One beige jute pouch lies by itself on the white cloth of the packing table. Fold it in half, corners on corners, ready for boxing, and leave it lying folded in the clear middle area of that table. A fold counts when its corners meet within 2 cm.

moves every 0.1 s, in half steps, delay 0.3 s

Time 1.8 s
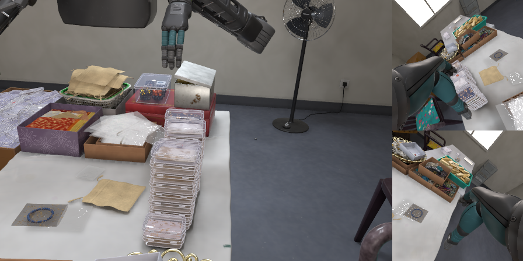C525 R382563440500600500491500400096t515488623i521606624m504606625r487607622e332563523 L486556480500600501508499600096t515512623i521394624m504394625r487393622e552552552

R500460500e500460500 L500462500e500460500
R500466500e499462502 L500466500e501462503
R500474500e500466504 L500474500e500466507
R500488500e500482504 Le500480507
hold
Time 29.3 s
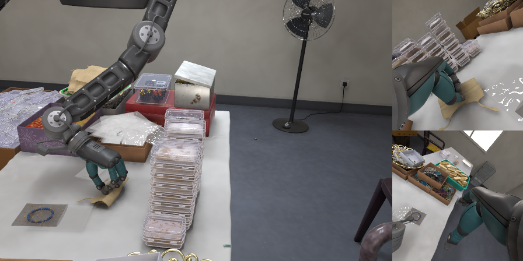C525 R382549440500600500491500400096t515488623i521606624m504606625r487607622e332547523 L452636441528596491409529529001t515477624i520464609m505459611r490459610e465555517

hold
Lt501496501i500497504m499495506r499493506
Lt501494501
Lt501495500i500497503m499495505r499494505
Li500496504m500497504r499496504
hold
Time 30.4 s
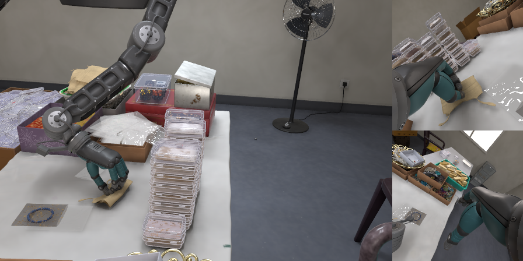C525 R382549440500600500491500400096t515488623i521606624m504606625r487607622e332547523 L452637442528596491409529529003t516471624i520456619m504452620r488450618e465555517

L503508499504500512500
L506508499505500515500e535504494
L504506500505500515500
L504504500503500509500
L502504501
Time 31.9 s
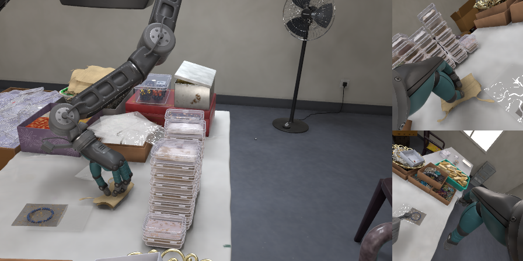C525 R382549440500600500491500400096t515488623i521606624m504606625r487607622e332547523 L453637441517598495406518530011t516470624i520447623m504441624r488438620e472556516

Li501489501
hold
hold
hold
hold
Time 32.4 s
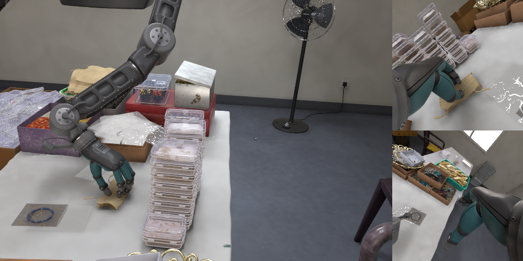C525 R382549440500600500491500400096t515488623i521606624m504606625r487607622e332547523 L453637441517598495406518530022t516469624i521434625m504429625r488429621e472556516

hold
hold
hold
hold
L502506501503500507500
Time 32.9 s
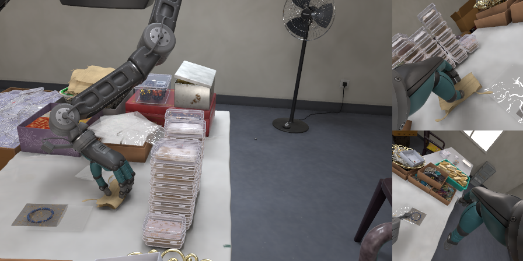C525 R382549440500600500491500400096t515488623i521606624m504606625r487607622e332547523 L453637441517598495406518530025t516469624i521429625m504429625r488429621e472556516

L502506501505500515500
L503508502505500518500
L503508502505500518500
L501508503506500513500
hold
L498506503501500503500
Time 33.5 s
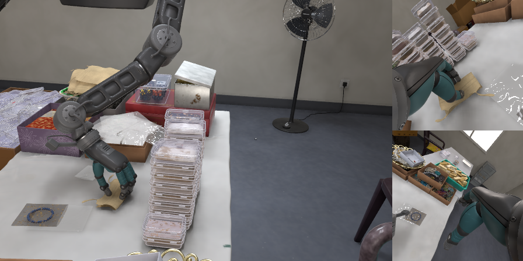C525 R382549440500600500491500400096t515488623i521606624m504606625r487607622e332547523 L453638441507600497405508530025t516469624i521428625m504428625r488429621e477557516

hold
hold
hold
hold
L498500503
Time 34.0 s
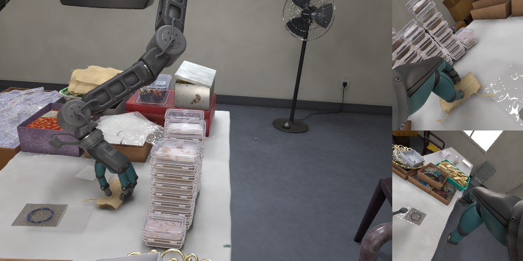C525 R382549440500600500491500400096t515488623i521606624m504606625r487607622e332547523 L453638441502600499405503530025t516469624i521429625m504428625r488429621e480558516

L498492503
L499484502
L500478500
L499472502
L498470503
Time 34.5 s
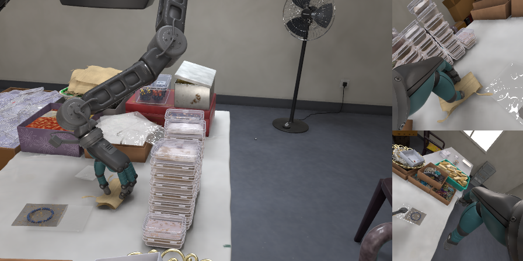C525 R382549440500600500491500400096t515488623i521606624m504606625r487607622e332547523 L453636442502600499405502530028t516471624i521429625m504428625r488429621e481558516

L498466506
L500464507
L501476506
L501492503
hold
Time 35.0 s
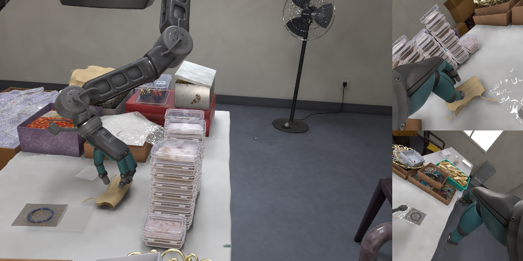C525 R382549440500600500491500400096t515488623i521606624m504606625r487607622e332547523 L452628442502600499405502530028t516471624i521429625m504428625r488429621e485558516

hold
hold
hold
hold
hold
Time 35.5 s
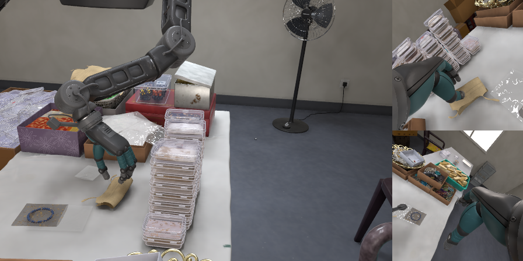C525 R382549440500600500491500400096t515488623i521606624m504606625r487607622e332547523 L453626443502600499405502530028t516471624i521429625m504428625r488429621e487558517

hold
hold
hold
hold
hold
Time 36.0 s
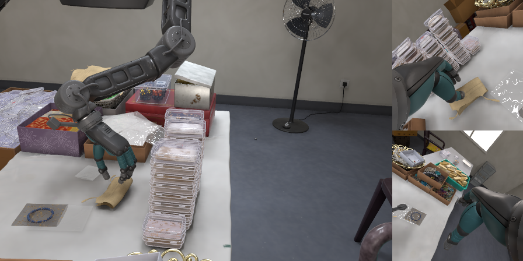C525 R382549440500600500491500400096t515488623i521606624m504606625r487607622e332547523 L453626443502600499405502530028t516471624i521429625m504428625r488429621e487558517

hold
L501506510499492497500
L503512521499482497500
L503516525499478497500
L503518521501480498500
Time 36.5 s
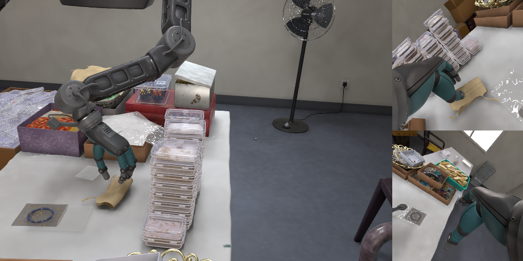C525 R382549440500600500491500400096t515488623i521606624m504606625r487607622e332547523 L453626443502600499404503529028t516471624i521429625m504428625r488429621e487558517

L502518511500488500500
L501520506
L499520502
L496520502
L496520500
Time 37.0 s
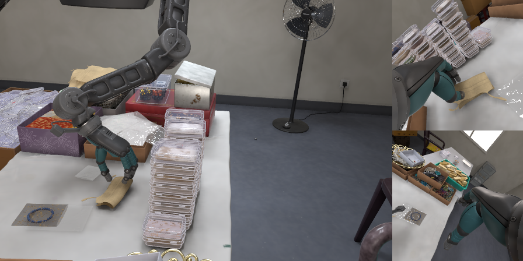C525 R382549440500600500491500400096t515488623i521606624m504606625r487607622e332547523 L453632448504600499401504514028t516471624i521429625m504428625r488429621e483560518

L497520501
L496516500
L497514501
L498512499
L500512500
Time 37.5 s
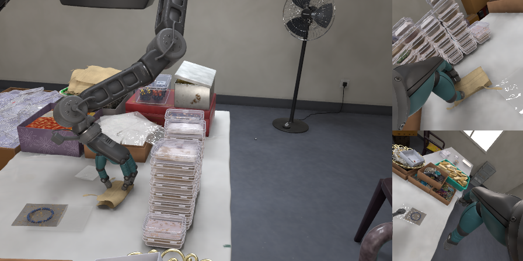C525 R382549440500600500491500400096t515488623i521606624m504606625r487607622e332547523 L453636448504600499401504515028t516471624i521429625m504428625r488429621e480560519

hold
hold
hold
L498502503
L498492503
L499484502e515496495
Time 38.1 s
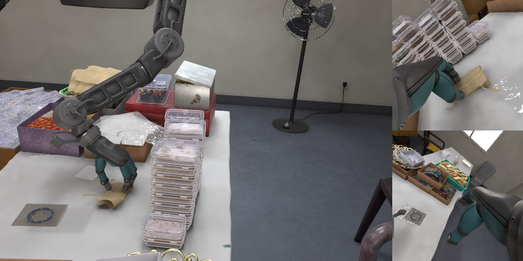C525 R382549440500600500491500400096t515488623i521606624m504606625r487607622e332547523 L452638448505600499401505514028t516471624i521428625m504429625r488429621e478560519

L501478498
L502472494500502500500
L502468489502506501500
L502462482501512503500
L502460478501516503500
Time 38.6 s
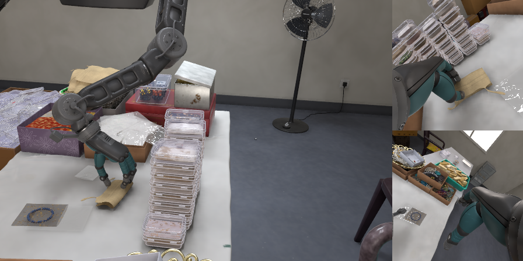C525 R382549440500600500491500400096t515488623i521606624m504606625r487607622e332547523 L452634448504600499401504515028t516471624i521428625m504428625r488429621e480560518

L503474485500512500500
hold
hold
hold
hold
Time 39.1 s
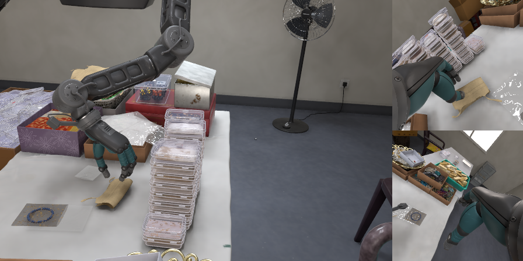C525 R382549440500600500491500400096t515488623i521606624m504606625r487607622e332547523 L453626444503600499403503524028t516471624i521428625m504428625r488429621e485558516

hold
L500500500
hold
L502506504501496503500
L503518514501488503500
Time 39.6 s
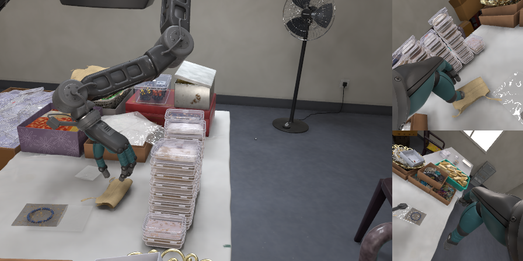C525 R382549440500600500491500400096t515488623i521606624m504606625r487607622e332547523 L453626444503600499403503524028t516471624i521428625m504428625r488429621e485558516

L504528519501486503500
L502530518501488503500
L501528513500492500500
L500528507500496500500
L500526504
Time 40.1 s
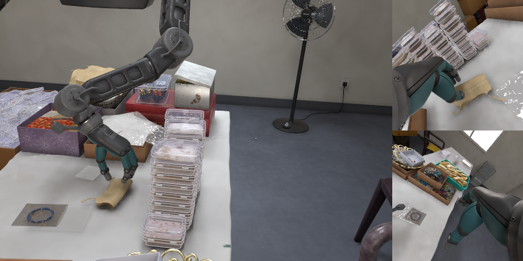C525 R382549440500600500491500400096t515488623i521606624m504606625r487607622e332547523 L453630447501600500401501517028t516471624i521428625m504428625r488429621e485559518

L502522501
L500518500
L498516499
L500512500
hold
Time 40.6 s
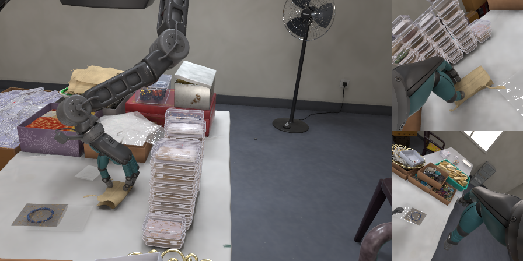C525 R382549440500600500491500400096t515488623i521606624m504606625r487607622e332547523 L454637449501600500401501514028t516471624i521428625m504428625r488429621e482561519

L499508502
hold
hold
Li500506500m500507501r500506500
Li500507501r499507501
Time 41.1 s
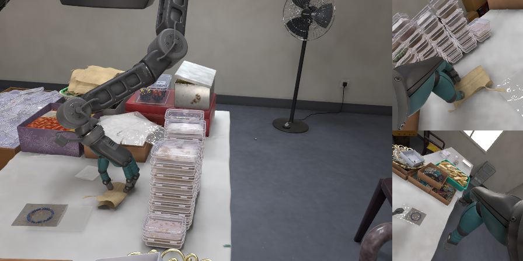C525 R382549440500600500491500400096t515488623i521606624m504606625r487607622e332547523 L454638448502600500401502514028t516471624i521428625m504429624r488429621e481560519

Lm500507501r499507501
Li500507500m500507501r500508500
Li500508500m500507501r500507499
Lm500506501
hold
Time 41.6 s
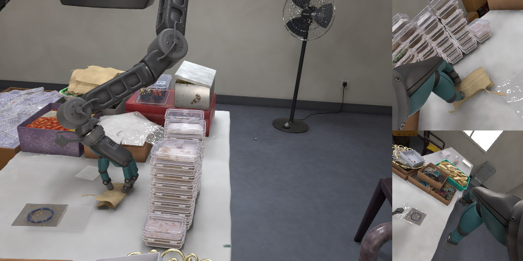C525 R382549440500600500491500400096t515488623i521606624m504606625r487607622e332547523 L454638448502600500401502514022t516472624i521435626m504436624r487436622e481560519

hold
hold
hold
hold
Li500493500m500492500r501492500
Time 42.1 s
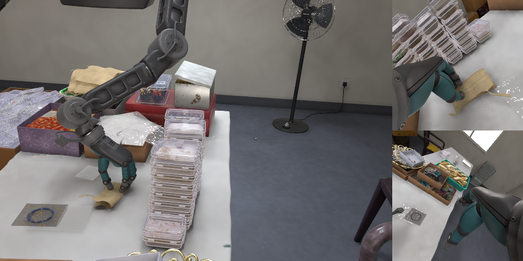C525 R382549440500600500491500400096t515488623i521606624m504606625r487607622e332547523 L454637448502600499401502514015t516472624i521441626m504442625r487442621e481560519

hold
Li500493500m500491500r501492500
Li500493500m500489502r500491500
Li500492500
Li500493500
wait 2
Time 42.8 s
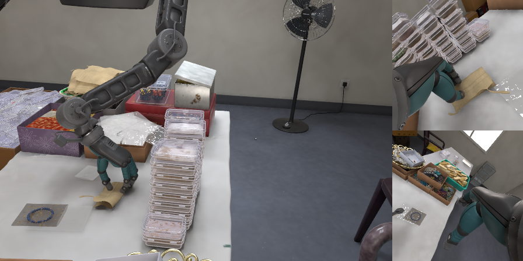C525 R382549440500600500491500400096t515488623i521606624m504606625r487607622e332547523 L453638448501600499401501514024t516471624i521433625m504431625r488430622e481561519

hold
hold
L502496504
L502488504499500497500
L502480501
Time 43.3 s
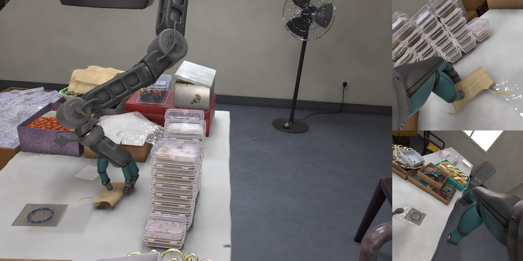C525 R382549440500600500491500400096t515488623i521606624m504606625r487607622e332547523 L453638448501600500401501514028t516470624i521428625m504428625r488427622e481561519

L498474499499502497500
L495470497500502496500e508490491
L492468495499504497500
L490468489501508498500
L490472489501510498500
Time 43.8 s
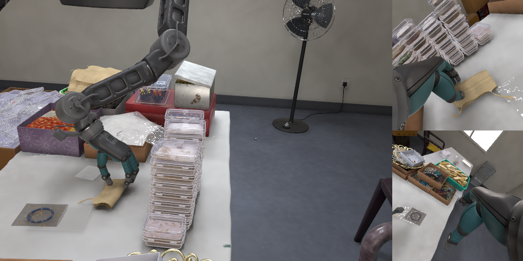C525 R382549440500600500491500400096t515488623i521606624m504606625r487607622e332547523 L453633448503600499401503515029t516471624i521428625m504428625r488427621e483561519

L494484494500506500500
hold
hold
L500500500
L498500499
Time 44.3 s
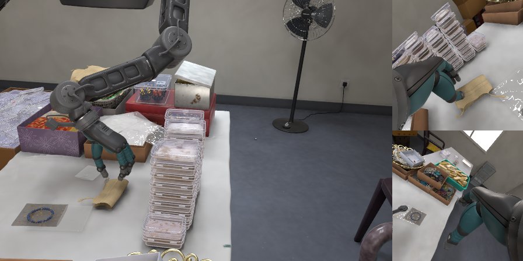C525 R382549440500600500491500400096t515488623i521606624m504606625r487607622e332547523 L451627446504600499402504521029t516471624i521428625m504428625r488427621e484559517

hold
hold
hold
hold
hold
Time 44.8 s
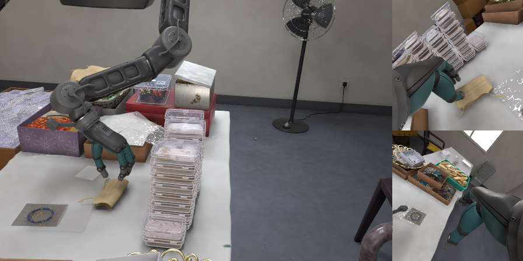C525 R382549440500600500491500400096t515488623i521606624m504606625r487607622e332547523 L451627446504600499402504521029t516471624i521428625m504428625r488427621e484559517

hold
hold
L498512503499494497500
L496524507499488494500
L493528507500488496500
L496526507499490497500
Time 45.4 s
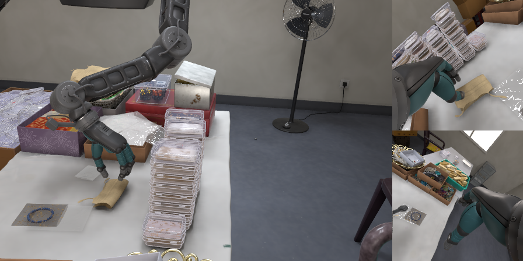C525 R382549440500600500491500400096t515488623i521606624m504606625r487607622e332547523 L451627446504600499402504520029t516471624i521428625m504428625r488427621e484559517

L498524503
L501524503
L500520500
L500518500
L500514500
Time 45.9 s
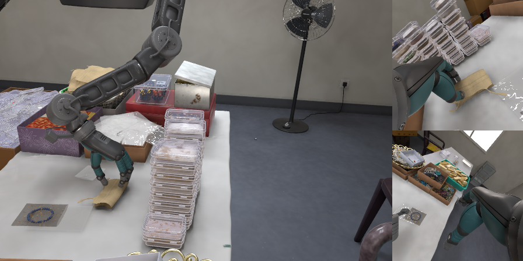C525 R382549440500600500491500400096t515488623i521606624m504606625r487607622e332547523 L450634448507600499401507512029t516471624i521428625m504428625r488427621e476559517

L500510500
L500508500
hold
hold
hold
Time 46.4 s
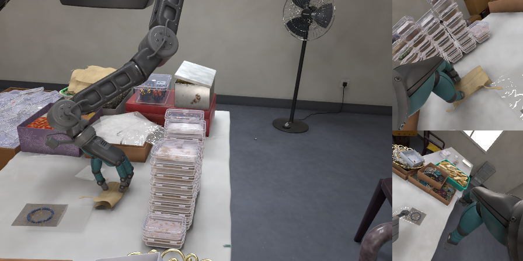C525 R382549440500600500491500400096t515488623i521606624m504606625r487607622e332547523 L450638448507600499401507512028t516471624i521428625m504429625r488427621e474558518

Li500507500m500508501r500507500
Li501507501m500507502r499507501
Li501507500m500507501r499508501
Li500507500m500508500r500508500
Li499508499r500507499
Lm500505500
L498506503
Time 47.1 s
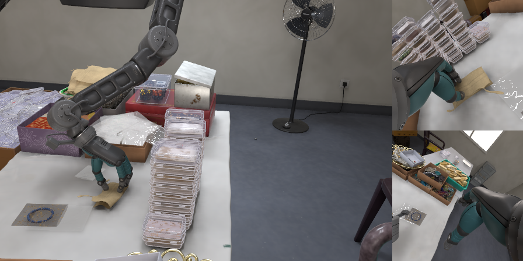C525 R382549440500600500491500400096t515488623i521606624m504606625r487607622e332547523 L451637448508600499401508512023t516472624i522434626m504435626r487434622e474558517

hold
hold
hold
hold
hold
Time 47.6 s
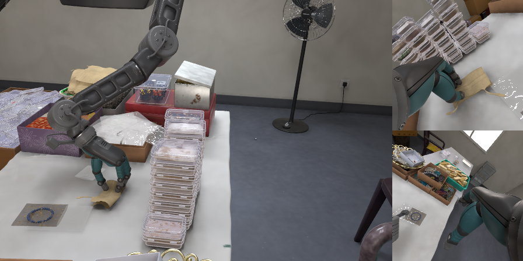C525 R382549440500600500491500400096t515488623i521606624m504606625r487607622e332547523 L451638447507600499401508512017t516472624i521439626m504441626r487441621e474558517

hold
L500506504503500514500
L502506504504500527500
L508506503505500532500
L505506503505500529500
L500506504503500521500
hold
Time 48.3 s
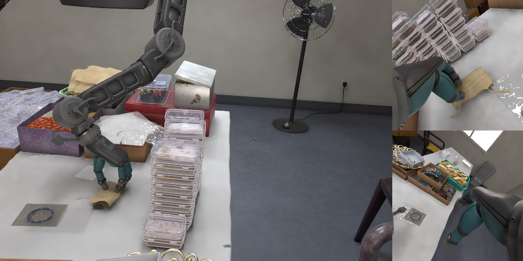C525 R382549440500600500491500400096t515488623i521606624m504606625r487607622e332547523 L451637447496600500401496512016t516472624i521440625m504442625r487441621e479560518

hold
hold
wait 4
L495496504501500498500
L495488504500500496500
L496478502499500490500
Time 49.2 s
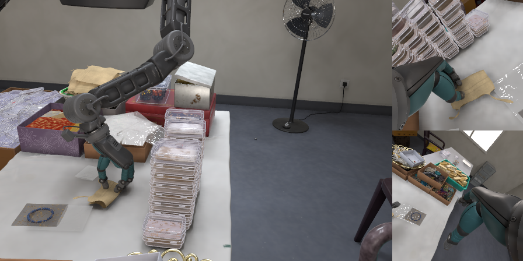C525 R382549440500600500491500400096t515488623i521606624m504606625r487607622e332547523 L451637447484599501402484511014t516472624i521442625m504443625r487441621e485562520

L498470499499502487500e498488489
L495464497498508484500e501486487
L495460497498514484500
L492462497498516489500
L495466497498516492500
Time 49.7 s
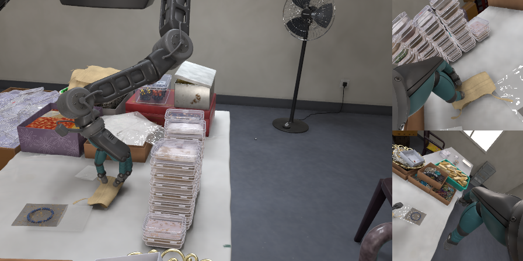C525 R382549440500600500491500400096t515488623i521606624m504606625r487607622e332547523 L451632448492600501401492513015t516472624i521442625m504442625r487441621e485561519

L498480496
hold
L499500502
hold
hold
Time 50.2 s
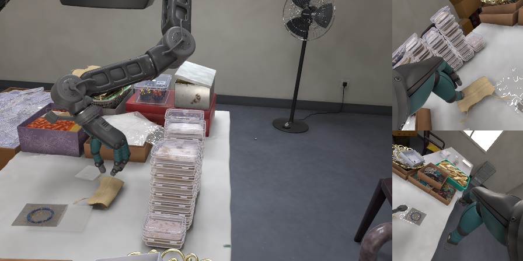C525 R382549440500600500491500400096t515488623i521606624m504606625r487607622e332547523 L450624447500600500403500524015t516472624i521442625m504442625r487441621e487559517

hold
hold
hold
hold
hold
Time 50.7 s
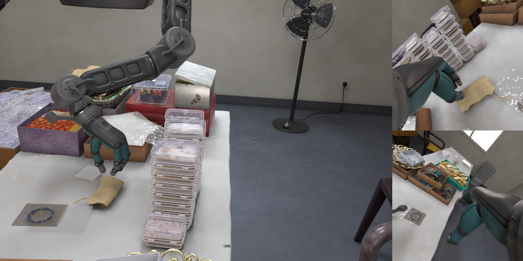C525 R382549440500600500491500400096t515488623i521606624m504606625r487607622e332547523 L450624447500600500403500524015t516472624i521442625m504442625r487441621e487559517

hold
L499510513500494500500t499507500i500486500m500487500r501491500
L498520525499486497500t499508500i500485500
L496526528499482497500m500487500r501490500
L496530524499484497500m500494500r500492500
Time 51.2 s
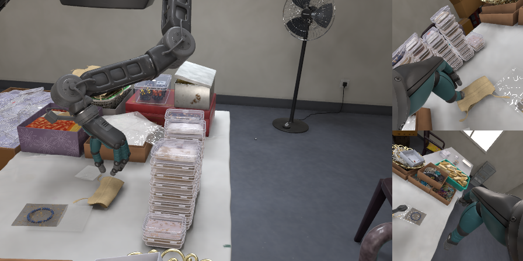C525 R382549440500600500491500400096t515488623i521606624m504606625r487607622e332547523 L450624447500600500403500523015t516472624i521441625m504442625r487441621e487559517

L500530514
L500526507
L501524503500498500500
L500522500
L498520499500500500500
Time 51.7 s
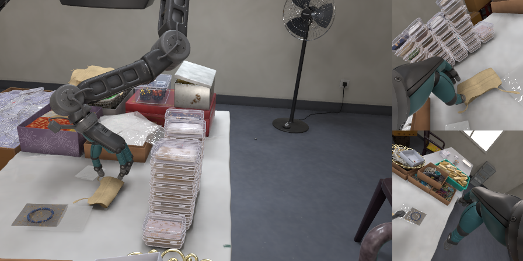C525 R382549440500600500491500400096t515488623i521606624m504606625r487607622e332547523 L449631453502600500401502512038t515480624i521427625m504427625r488427622e483561520

L500520500
L500516500
L500512500
hold
L500502500
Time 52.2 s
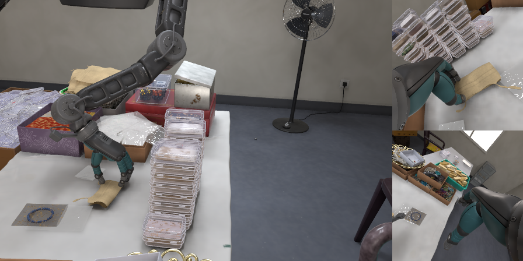C525 R382549440500600500491500400096t515488623i521606624m504606625r487607622e332547523 L449637453502600500401502511038t515480624i521427625m504427625r488426622e480562521

hold
hold
hold
Li501500501
hold
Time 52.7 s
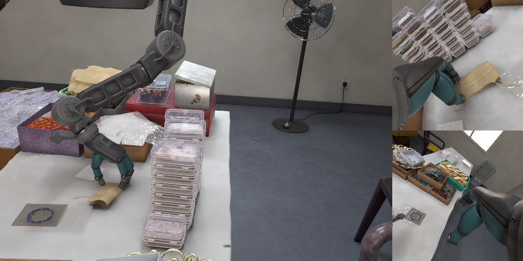C525 R382549440500600500491500400096t515488623i521606624m504606625r487607622e332547523 L449638453502600500401502511038t515480624i521427625m504427625r488426622e479562521

hold
hold
hold
hold
L500504500
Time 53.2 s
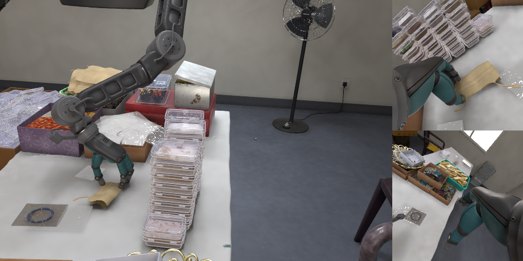C525 R382549440500600500491500400096t515488623i521606624m504606625r487607622e332547523 L449638453502600500401502511038t515480624i521427626m504427625r488426622e479562521

Li500499499
L500504500
hold
hold
Lt501498500
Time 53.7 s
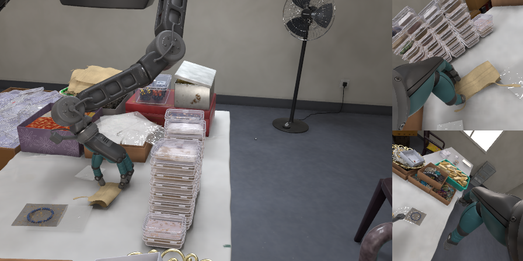C525 R382549440500600500491500400096t515488623i521606624m504606625r487607622e332547523 L449638453502600500401502511038t515480624i521427625m504427625r488426622e479562521

Lt502484501
hold
Lt502486500
hold
hold
